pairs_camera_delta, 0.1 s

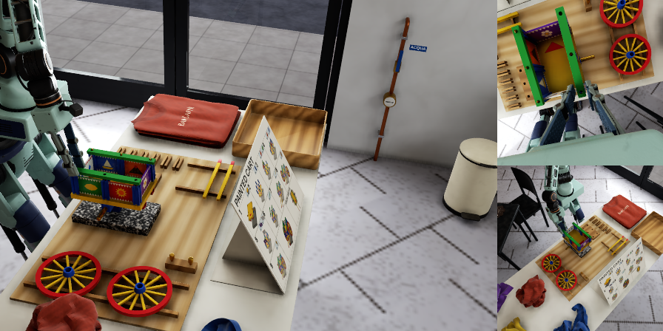R -451 -2 1465, 18 84 52, -20 55 -81, 26. Base. Camera 1070, 7 -82 -57

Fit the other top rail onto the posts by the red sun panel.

position x=+3 y=+0 z=-1 rotation rx=+0.2 ry=-0.3 rz=+0.4 | base forward=+0 left=+0 turn_left=+0.0
